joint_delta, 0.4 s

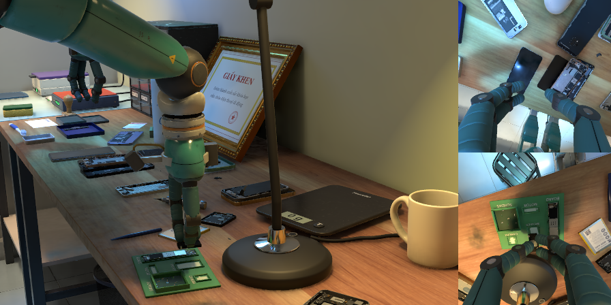R joints 62 111 -56 115 99 -63 -52, 394 -457 53, 1 1 -100, 23 97 1, 2, tips 0 -10 144, 12 9 145, -12 9 145. L joints 91 83 -52 121 -82 95 -9, 436 260 156, 0 0 -100, 35 -94 0, 32, tips 0 25 145, 12 -24 146, -12 -24 147. Torso joints 387. Base. Camera 76 -1256 391, 42 87 -25, 90 -44 -2

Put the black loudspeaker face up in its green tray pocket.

R497496498499493504503498t500501500i500499499m500499500 L500500500500500500500501t500500500i500500500m500500500 B500500500
